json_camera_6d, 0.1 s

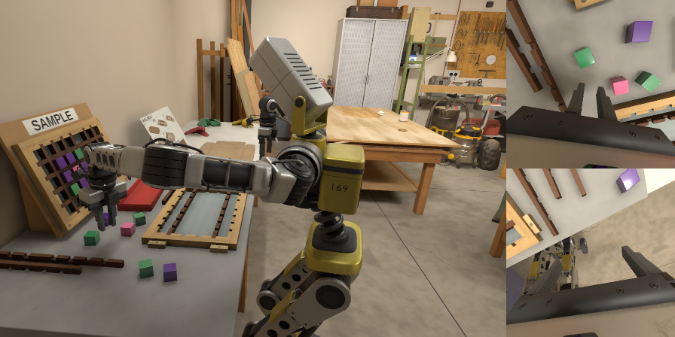R 54 -64 1345, -3 94 35, 29 -33 90, 110. L -411 156 882, -9 92 39, 54 -28 79, 23. Base. Camera 536, 3 -94 -35
{"right": {"position": [0.054, -0.064, 1.345], "rotation": [-0.957, -0.130, 0.259, 0.289, -0.327, 0.900], "gripper": 0.110}, "left": {"position": [-0.411, 0.156, 0.882], "rotation": [-0.837, -0.285, 0.468, 0.539, -0.280, 0.794], "gripper": 0.023}, "base": [0.000, 0.000, 0.000]}

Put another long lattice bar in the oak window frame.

{"right": {"position": [0.054, -0.064, 1.345], "rotation": [-0.957, -0.130, 0.260, 0.289, -0.327, 0.900], "gripper": 0.110}, "left": {"position": [-0.459, 0.173, 0.837], "rotation": [-0.938, -0.293, 0.183, 0.278, -0.323, 0.905], "gripper": 0.023}, "base": [0.000, 0.000, 0.000]}
